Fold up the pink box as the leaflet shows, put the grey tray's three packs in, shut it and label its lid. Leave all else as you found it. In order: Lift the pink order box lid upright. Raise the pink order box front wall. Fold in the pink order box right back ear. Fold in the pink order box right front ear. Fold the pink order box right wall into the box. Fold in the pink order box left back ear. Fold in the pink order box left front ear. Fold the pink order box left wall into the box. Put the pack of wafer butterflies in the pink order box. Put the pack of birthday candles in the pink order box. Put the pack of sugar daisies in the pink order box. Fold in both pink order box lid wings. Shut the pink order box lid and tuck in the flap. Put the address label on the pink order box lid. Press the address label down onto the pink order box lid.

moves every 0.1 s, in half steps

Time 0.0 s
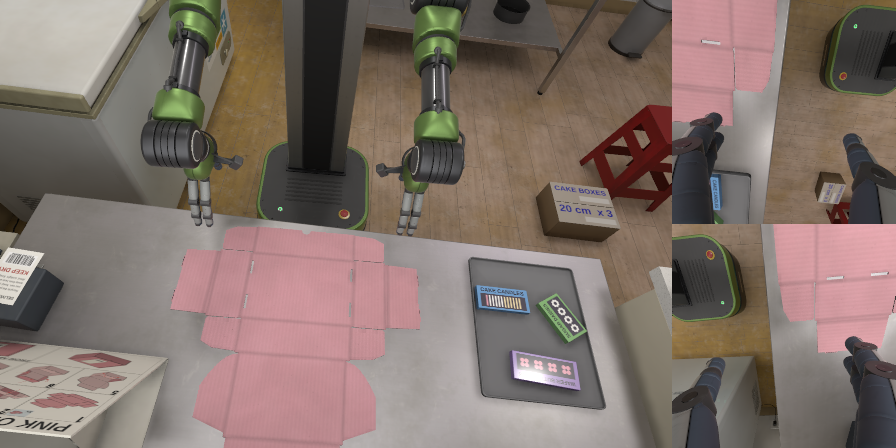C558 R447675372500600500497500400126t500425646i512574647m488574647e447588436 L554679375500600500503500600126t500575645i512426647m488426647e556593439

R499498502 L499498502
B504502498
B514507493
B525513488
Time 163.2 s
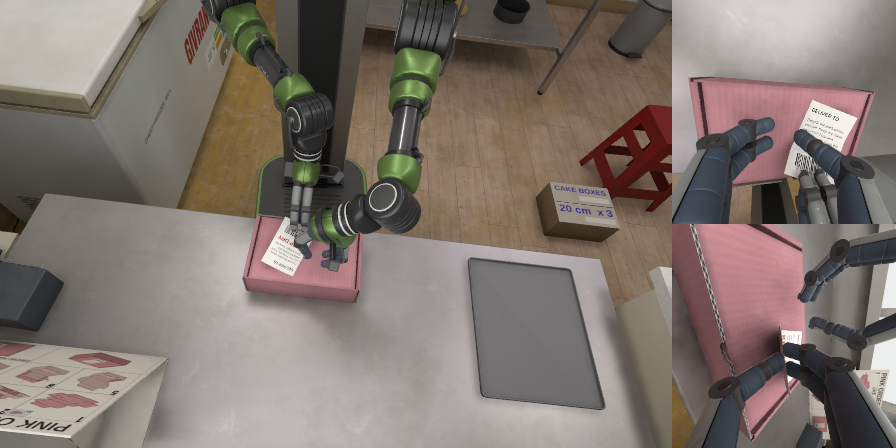C558 R496683358494559419495419441000t500494644i512506646m488506646e450618463 L508681339479598500403479508021t500519645i512482647m488481647e549602419

L579510495
L545524500
L518530503
L504528501
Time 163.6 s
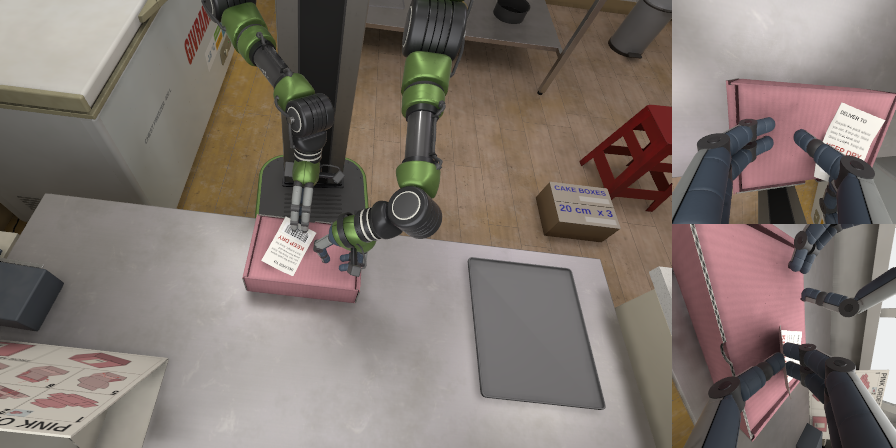C558 R496683358494559419495419441000t500494644i512506646m488506646e450618463 L515684339479598500403479508020t500519645i512482647m488482647e552602418

L500524500
L499520502
L501514503
hold
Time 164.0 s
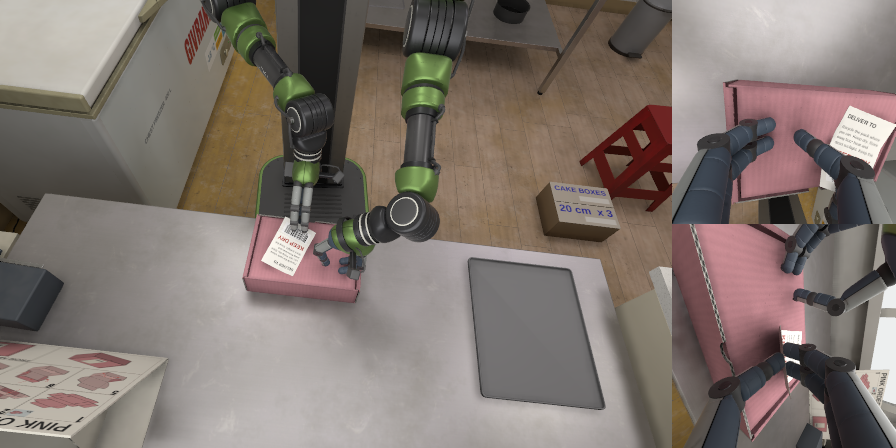C558 R496683359494559419495419441000t500494644i512506646m488506646e450618463 L516687338479598500403479508020t500519645i512483646m488483646e552600416

hold
hold
Li500498501
Lm500498501
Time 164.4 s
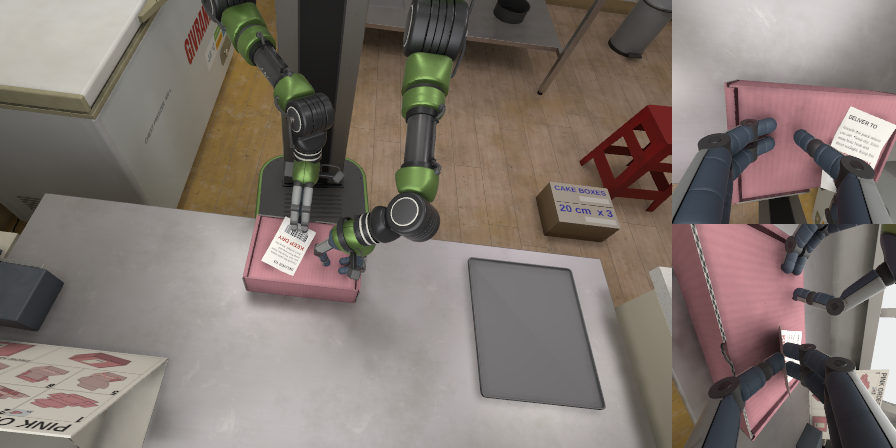C558 R496683359494559419495419441000t500494644i512506646m488506646e450618463 L516687338479598500403479508019t500519645i512484646m488483646e552600415

R500498500 Li500497501
R498490499498500499500
R497482497496500500500 Lm500497501
R496476494494500500500 Li500496501
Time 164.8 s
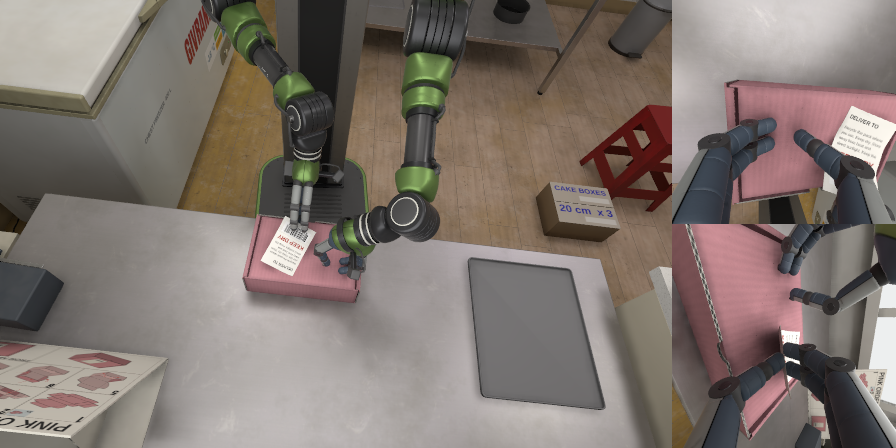C558 R495682358494558419495418442000t500494644i512506646m488506646e450618463 L516687338479598500403479508019t500519645i512483646m488483646e552600415

R495474492493500502500
R495472492493500502500 Li500496502
R493470489491500501500 Li500496502m500497501
R493468489491500501500
